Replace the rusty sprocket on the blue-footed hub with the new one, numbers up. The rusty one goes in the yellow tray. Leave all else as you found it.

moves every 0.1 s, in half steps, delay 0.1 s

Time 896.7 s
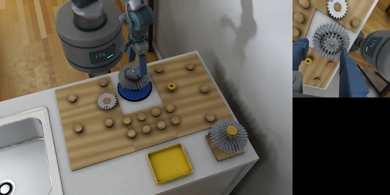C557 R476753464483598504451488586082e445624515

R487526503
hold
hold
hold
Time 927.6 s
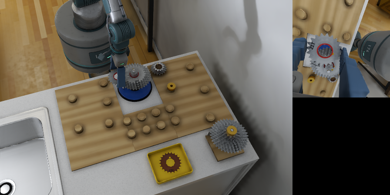C557 R464751456480597510464483592085e442624512

R548496539501482498500
R534510528503488499500
R522526516503492499500
R511536509
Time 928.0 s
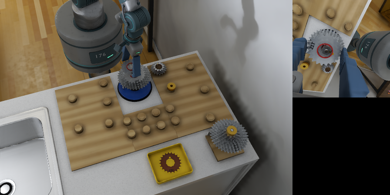C557 R474751464479597508453482587085e445625513

R502532505
R498520504
R497508501
hold
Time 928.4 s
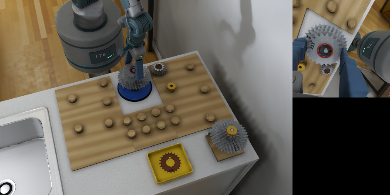C557 R475757464479597509452482586085e448626511

hold
hold
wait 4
R497502503498498499500
R496506505496498500500
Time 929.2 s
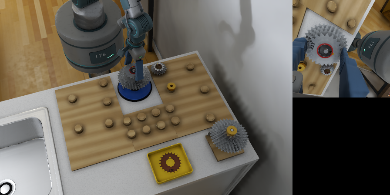C557 R474758464480598508452483586085e448626511

R498506504
R499504502498500499500
R499504502
R496504503
